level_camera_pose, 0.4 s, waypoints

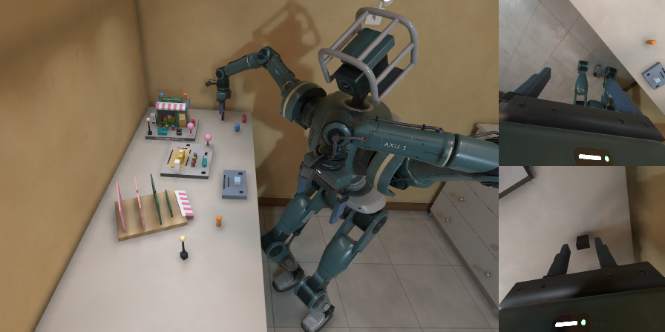R -91 783 1530, -1 100 1, 12 0 99, 46. L 204 514 547, 0 100 0, -53 0 85, 110. Base. Camera 1624, 5 60 80, 100 -7 0
R477696633499600501512500599046 L551628387500600500447500585110 B500500500

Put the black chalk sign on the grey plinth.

R478704633500600500514500599046
